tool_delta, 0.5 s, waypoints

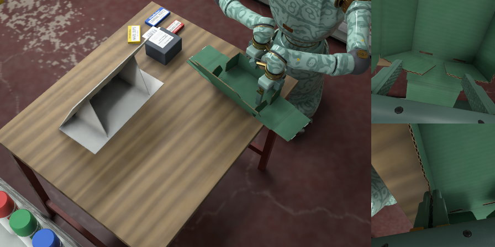R 293 1389 1199, -2 100 -1, -73 -2 -68, 2. L 321 1364 1029, -2 100 -2, 72 3 69, 97. Base. Camera 1459, 0 84 55, 100 -1 0

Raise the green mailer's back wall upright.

R500502507500500503498 L499519513496500500499 B500500500
